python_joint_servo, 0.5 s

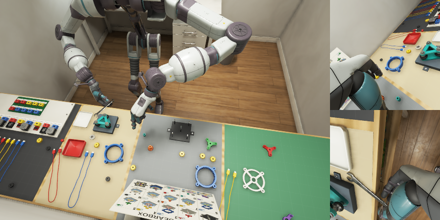R joints 10 52 -27 126 56 -37 145, 488 -114 2, 44 90 -3, 10 -8 -99, 22, tips 21 37 154, 30 79 154, 6 79 154. L joints 98 64 -86 121 59 -54 37, 653 206 173, 0 0 -100, -89 47 0, 84, tips 22 13 152, 21 -129 153, 8 -54 93. Torso joints 486. Base. Camera 1069 439 984, -51 -13 -85, -18 98 -4
right.servo_j([0.180, 0.905, -0.464, 2.194, 0.984, -0.640, 2.534])
right.gripper.move(0.022)
right.move_thumb(0.021, 0.037, 0.154)
right.move_index(0.030, 0.079, 0.154)
right.move_middle(0.006, 0.079, 0.154)
left.servo_j([1.703, 1.120, -1.496, 2.111, 1.028, -0.950, 0.640])
left.gripper.move(0.084)
left.move_thumb(0.022, 0.013, 0.152)
left.move_index(0.021, -0.129, 0.153)
left.move_middle(0.008, -0.054, 0.093)
torso.move(0.486)
base.move(0.000, 0.000, 0.000)

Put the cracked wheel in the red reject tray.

right.servo_j([0.103, 1.032, -0.426, 2.203, 1.126, -0.538, 2.469])
right.gripper.move(0.023)
right.move_index(0.030, 0.080, 0.154)
left.servo_j([1.706, 1.020, -1.500, 2.047, 1.090, -0.919, 0.504])
left.gripper.move(0.066)
left.move_thumb(0.021, -0.001, 0.153)
left.move_index(0.021, -0.120, 0.155)
base.move(0.000, 0.000, 0.001)
